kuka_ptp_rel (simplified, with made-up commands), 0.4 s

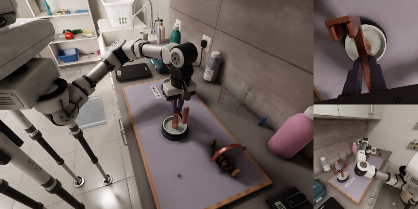R joints -54 109 73 100 67 103 20, 707 -1 150, -1 0 -100, -95 -31 1, 14. Torso joints 685. Base. Camera 627 -436 572, 0 74 -67, 100 -1 -1

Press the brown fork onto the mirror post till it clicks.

PTP_REL {A1 -0.17, A2 -0.59, A3 0.64, A4 0.76, A5 0.60, A6 -0.71, A7 -0.19}
GRIP(0.0)
